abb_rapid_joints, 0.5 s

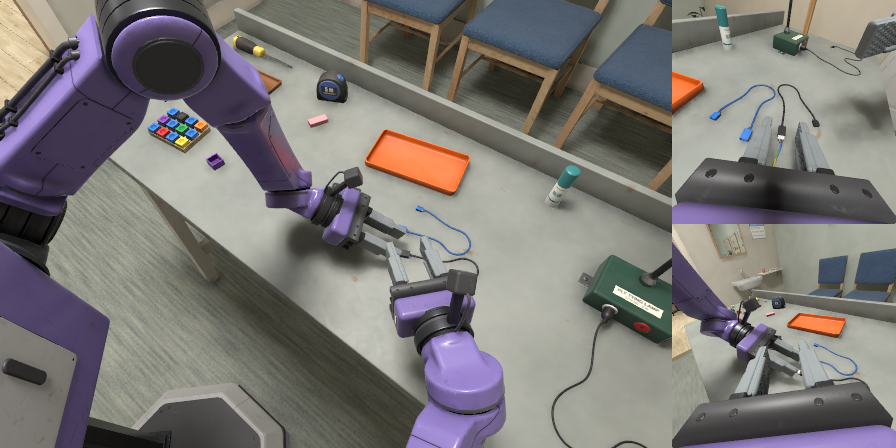R joints 73 6 99 62 131 47 -89, 552 211 139, -6 97 -23, 100 7 0, 40. L joints 130 6 -17 120 156 -71 35, 555 289 37, 83 -33 -45, -37 -93 0, 34. Torso joints 694. Camera 437 -67 645, 3 56 -83, 99 -10 -4
T_ROB_R: MoveAbsJ [72.9,5.9,99.1,61.7,130.8,46.9,-89.2], vmax, fine, tool0;
T_ROB_R: g_MoveTo 40.3;
T_ROB_L: MoveAbsJ [129.9,6.4,-16.6,119.6,156.1,-71.4,34.9], vmax, fine, tool0;
T_ROB_L: g_MoveTo 34.3;
Set_torso [693.5];

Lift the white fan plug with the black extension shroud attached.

T_ROB_R: MoveAbsJ [72.9,5.8,99.1,61.4,130.8,47.1,-89.4], vmax, fine, tool0;
T_ROB_L: MoveAbsJ [126.5,10.9,-13.5,116.7,156.2,-69.3,29.6], vmax, fine, tool0;
